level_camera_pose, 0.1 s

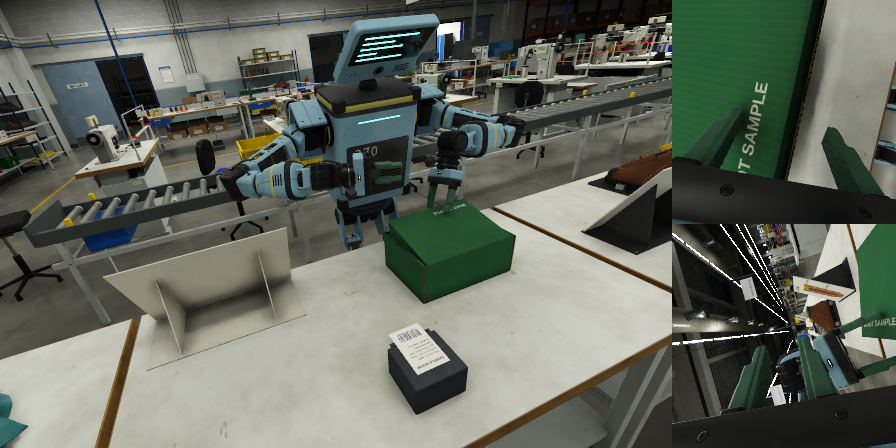R 136 301 852, 100 3 -2, -3 100 6, 28. L 281 469 950, -28 91 -32, -35 21 91, 79. Base. Camera 636, -5 46 89, 99 12 0
R534575463600503498497600506028 L570617487472591468465521591079 B500500500

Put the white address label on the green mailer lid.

R534570456598479495521598506028 L570621488470592474464515592079
